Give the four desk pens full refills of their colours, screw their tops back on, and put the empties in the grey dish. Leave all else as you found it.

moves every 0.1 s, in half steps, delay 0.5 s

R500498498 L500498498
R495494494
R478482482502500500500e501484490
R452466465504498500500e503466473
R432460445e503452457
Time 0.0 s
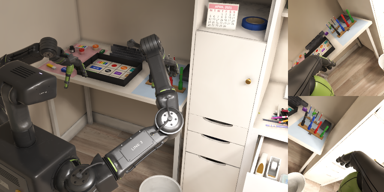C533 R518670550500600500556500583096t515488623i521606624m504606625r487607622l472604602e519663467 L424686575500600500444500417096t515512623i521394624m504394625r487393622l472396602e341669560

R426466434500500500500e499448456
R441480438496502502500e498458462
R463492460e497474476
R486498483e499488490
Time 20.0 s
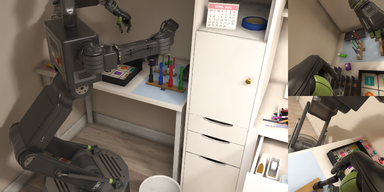C533 R510713671500600499401500511022t515529624i523566625m506565625r490540566l478539560e522656597 L471687719500600500402500483008t515470624i515437625m506456575r490460566l478461559e378656741

R500500496500498500500t500505500i501495500m500496501
R500500498500496500500i500495500m500495500
R498500500500494500500t500504500i500495500m500494500
Rt501500500i500499500m500499500
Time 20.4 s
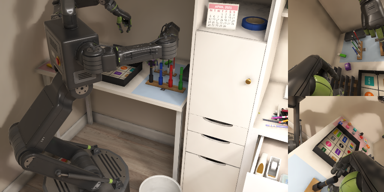C533 R510712671499600500407500536022t515529624i523566625m506565625r490540566l478539560e523656593 L471687719500600500402500483008t515470624i515437625m506456575r490460566l478461559e378656741

R498498498500494500500t501506498i499497498m500497498l501500499
R500498496500488500500t501514496i499494498m500494497r500500497l501500497
R500498496502454498500t501518494i498491497m500492496
R500498496502410498500t501516494r500500497l501500497
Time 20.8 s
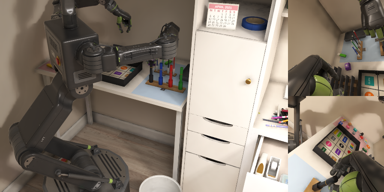C533 R510712671499600500406500534013t515533624i524560626m506561625r490540566l478539560e523656594 L471687719500600500402500483008t515470624i515437625m506456575r490460566l478461559e378656741

R498498498500384500500t501516494i498491497m499492497r500500497l501501497
R498496498500378500500i499492497
R498496496500378500500r500500497l500500498
R498496496500378498500r500500497l500500498e439474571
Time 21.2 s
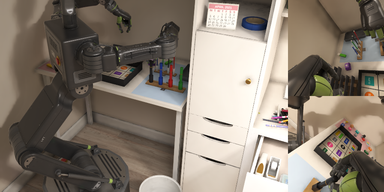C533 R510713671500600500403500525008t515536624i524558625m506559625r490540564l479539558e521656598 L471687719500600500402500483008t515470624i515437625m506456575r490460566l478461559e378656741

R498496496500378498500e451458550
R499498494500378498500
R499498494498378500500r500501499l500501499e496484502
R499498494498378500500e515498486
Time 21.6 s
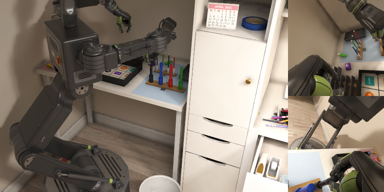C533 R510713671500600501416500446006t515536624i524557625m506558625r490540561l479540554e509657619 L471687719500600500402500483008t515470624i515437625m506456575r490460566l478461559e378656741

R500498496500378500500e527498471
R502498496500378500500r499501499l500501499e536504460
R500498496502378500500e539500453
R500498498502380500500e536466444
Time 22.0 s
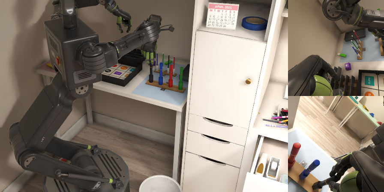C533 R510713671500600500490500401006t515536624i524557625m506557624r491540558l479540553e504650624 L471687719500600500402500483008t515470624i515437625m506456575r490460566l478461559e378656742

R502498498502380500500m500494497r500501499
R500498498500380500500e540472423
R500498496500380500500
R500498498500380500500
